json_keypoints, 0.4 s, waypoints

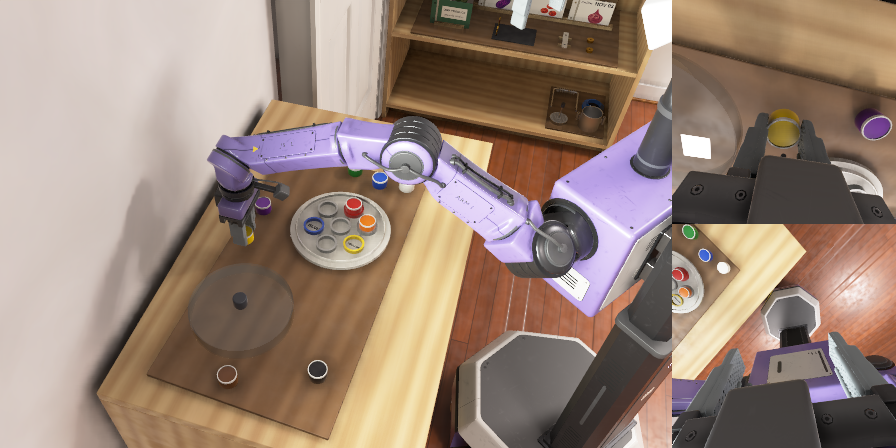R 359 6 450, 0 0 -100, 0 -100 0, 94. L 527 587 67, 1 0 -100, 59 -81 0, 35. Base. Camera -292 965 1096, 53 -40 -75, -60 -80 0
{"right": {"points": [359.4, 6.5, 570.3, 359.3, 63.4, 450.2, 359.3, -50.6, 450.3]}, "left": {"points": [526.5, 587.3, 187.0, 543.4, 565.3, 67.1, 511.1, 609.1, 66.9]}, "base": [0.0, 0.0, 0.000]}

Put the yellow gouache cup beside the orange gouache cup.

{"right": {"points": [358.9, 5.4, 570.5, 358.9, 62.4, 450.5, 358.9, -51.6, 450.4]}, "left": {"points": [433.7, 460.8, 205.6, 448.7, 440.6, 85.7, 419.2, 480.6, 85.6]}}
